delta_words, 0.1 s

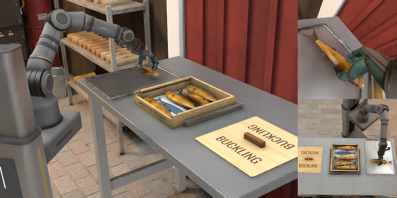R -37 618 1729, 0 100 0, 88 0 47, 43, tips 13 11 104, 17 67 105, 3 67 105. Base. Camera 1525, -2 41 91, 100 5 0

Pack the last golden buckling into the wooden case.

R up 9 tipaway 0 close 15t500509499i500494499m500496499 B500500500
